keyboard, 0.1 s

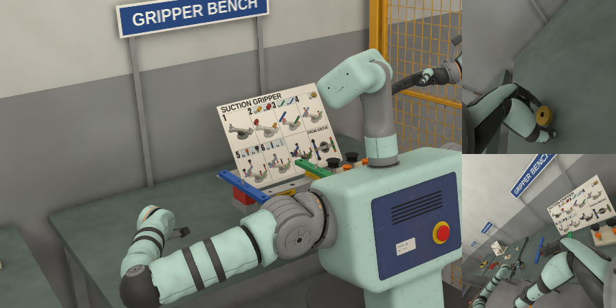R 421 433 1543, -76 12 -64, -58 34 74, 81, tips 13 -10 103, 18 89 104, 3 89 105. L -274 830 1376, 0 100 0, 64 0 -77, 31, tips 13 -9 104, 12 -69 105, 5 -37 62. Base. Camera 845, -3 36 93, 100 7 0

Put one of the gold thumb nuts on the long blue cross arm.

L> x14 thumb 0 -5 0 index 0 5 0
